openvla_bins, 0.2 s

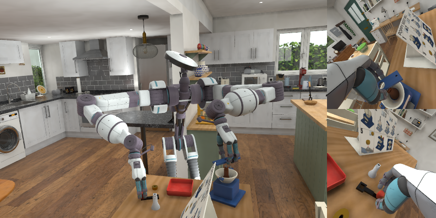R -110 420 1194, 7 97 21, 13 20 -97, 31, tips 22 32 153, 34 83 154, 9 83 154. L 309 241 1154, 6 97 22, -42 -17 89, 31, tips 21 -33 153, 33 -84 154, 9 -84 154. Base. Camera 691, -5 -98 -20

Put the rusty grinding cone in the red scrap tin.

127 113 125 128 128 128 66 128 128 128 128 128 128 128 128 128 130 129 122 123 146 127 34 128 128 128 128 128 128 128 128 128 128 128 128
